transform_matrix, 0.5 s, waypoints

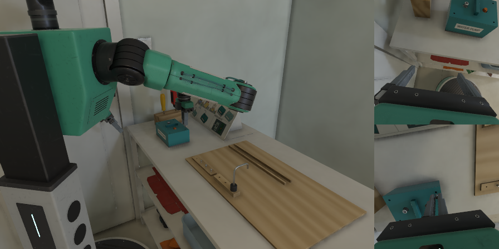R 499 -315 115, -1 0 -100, -78 -62 1, 8. L 450 35 96, 33 -41 -85, -78 -62 0, 110. Base. Camera -644 -571 610, 90 19 -40, 20 -98 -3
right matrix: 0.620 -0.784 -0.014 0.499 -0.785 -0.620 0.003 -0.315 -0.010 0.009 -1.000 0.115; gripper: 0.008
left matrix: 0.530 -0.781 0.330 0.450 -0.666 -0.625 -0.407 0.035 0.524 -0.004 -0.851 0.096; gripper: 0.110
base: 0.000 0.000 0.000

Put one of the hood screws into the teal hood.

right matrix: 0.623 -0.782 -0.011 0.501 -0.782 -0.623 0.000 -0.315 -0.007 0.009 -1.000 0.107; gripper: 0.000
left matrix: 0.530 -0.781 0.331 0.450 -0.666 -0.625 -0.408 0.035 0.525 -0.004 -0.851 0.096
base: 0.000 0.000 0.001
